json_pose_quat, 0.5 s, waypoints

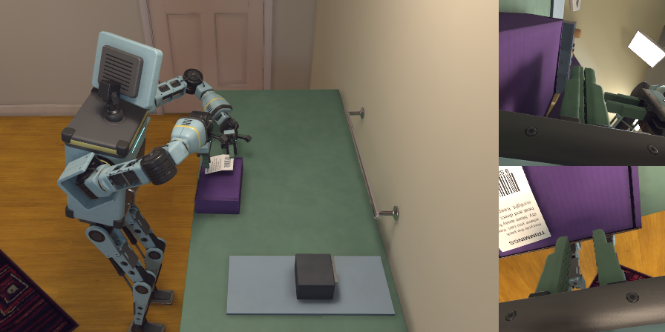R 403 -23 201, 6 1 -100, 5 -100 0, 24. L 483 110 133, 20 -98 -5, -7 -6 100, 0. Base. Camera 752 -1504 1435, -9 76 -64, 99 11 -1
{"right": {"position": [0.403, -0.023, 0.201], "rotation": [0.002, -0.999, -0.026, -0.029], "gripper": 0.024}, "left": {"position": [0.483, 0.110, 0.133], "rotation": [0.683, 0.723, 0.046, 0.096], "gripper": 0.000}, "base": [0.000, 0.000, 0.000]}

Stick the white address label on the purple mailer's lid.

{"right": {"position": [0.393, 0.073, 0.141], "rotation": [0.003, -0.999, -0.031, -0.029]}, "left": {"position": [0.493, 0.114, 0.100], "rotation": [0.679, 0.725, 0.048, 0.100]}}
